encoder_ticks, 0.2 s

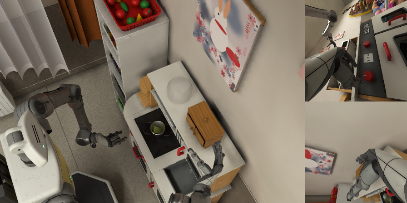R joints 38 27 20 121 71 -81 102, 649 -234 1211, 14 98 13, 93 -9 -36, 104, tips 9 -10 133, 25 112 135, 7 113 135, -11 113 131. L joints 31 37 -121 63 -88 -95 99, 439 216 586, 99 5 -9, -8 89 -45, 26, tips 14 -21 134, 16 -80 136, 7 -47 80, -11 -43 71. Torso joints 665. Camera 283 -576 2450, 20 43 -88, 90 -43 -1
2478,2360,2271,3422,2856,1132,3207,104,9,-10,133,25,112,135,7,113,135,-11,113,131,2401,2468,667,2765,1049,966,3174,26,14,-21,134,16,-80,136,7,-47,80,-11,-43,71,665

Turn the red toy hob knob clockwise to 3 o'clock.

2478,2360,2271,3422,2856,1132,3207,104,9,-10,133,25,112,135,7,113,135,-11,113,131,2405,2460,657,2733,1038,983,3139,26,14,-21,134,16,-80,136,7,-47,79,-11,-43,71,665
